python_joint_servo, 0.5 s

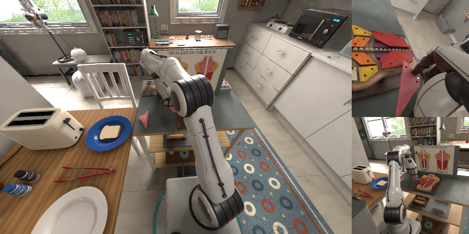R joints -21 34 69 -69 142 100, 582 131 872, 2 3 -100, -71 -71 -3, 84, tips 21 -5 177, 21 137 178, 9 63 92, -15 60 82, -31 59 74. Torso joints 328. Base. Camera 20 150 1392, 66 -6 -75, -9 -100 0
arm.servo_j([-0.372, 0.592, 1.198, -1.208, 2.475, 1.744])
arm.gripper.move(0.084)
arm.move_thumb(0.021, -0.005, 0.177)
arm.move_index(0.021, 0.137, 0.178)
arm.move_middle(0.009, 0.063, 0.092)
arm.move_ring(-0.015, 0.060, 0.082)
arm.move_little(-0.031, 0.059, 0.074)
torso.move(0.328)
base.move(0.000, 0.000, 0.000)

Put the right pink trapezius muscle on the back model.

arm.servo_j([-0.378, 0.465, 1.382, -1.174, 2.160, 1.632])
arm.gripper.move(0.068)
arm.move_thumb(0.022, 0.003, 0.178)
arm.move_index(0.021, 0.130, 0.179)
arm.move_ring(-0.015, 0.060, 0.081)
arm.move_little(-0.030, 0.059, 0.074)
